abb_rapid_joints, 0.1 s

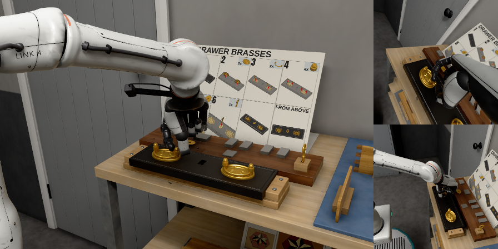R joints 13 -5 112 18 58 -76, 563 -2 58, 0 0 -100, 85 52 0, 0, tips 11 54 155, 38 78 156, 9 63 102, -14 58 91, -30 57 82. Torso joints 308. Base. Camera -158 -458 471, 80 47 -37, 50 -87 -3
MoveAbsJ [12.7,-5.1,112.3,17.8,58.1,-76.4], vmax, fine, tool0;
g_MoveTo 0.0;
Set_thumb [10.8,54.5,154.6];
Set_index [38.0,77.8,156.2];
Set_middle [9.4,63.0,102.0];
Set_ring [-14.2,58.3,91.1];
Set_little [-30.4,57.0,81.6];
Set_torso [307.7];
Set_base [0.0,0.0,0.0];

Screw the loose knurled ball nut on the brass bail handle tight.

g_MoveTo 3.8;
Set_thumb [20.7,47.5,154.6];
Set_index [29.0,83.8,156.2];
Set_middle [9.4,62.9,101.3];
Set_ring [-14.3,58.3,91.3];
Set_little [-30.0,57.1,81.6];
